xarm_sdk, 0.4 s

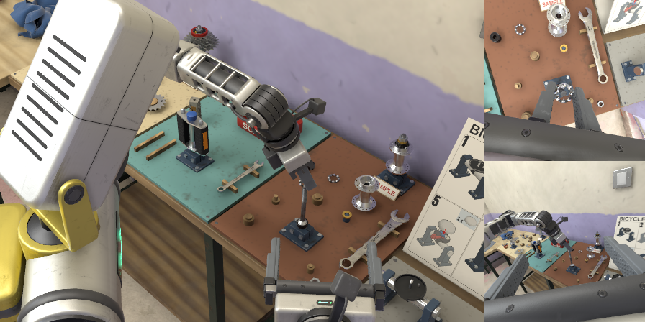R 373 -93 391, 25 97 -8, 97 -24 3, 110. L 451 282 164, 41 6 -91, 15 -99 0, 26. Base. Camera 188 -624 1035, 11 74 -66, 99 -16 -1
right.set_servo_cartesian([372.6, -92.6, 391.1, 159.8, -85.0, 96.0])
right.set_gripper_position(850)
left.set_servo_cartesian([451.4, 281.9, 163.8, 179.8, -24.4, 8.8])
left.set_gripper_position(204)
base.move(0.0, 0.0, 0.0)

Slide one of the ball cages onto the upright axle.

right.set_servo_cartesian([372.6, -92.6, 391.2, 159.8, -85.0, 96.0])
left.set_servo_cartesian([450.6, 282.0, 132.7, 179.8, -24.3, 8.8])
left.set_gripper_position(184)
base.move(-0.1, 0.0, 0.0)
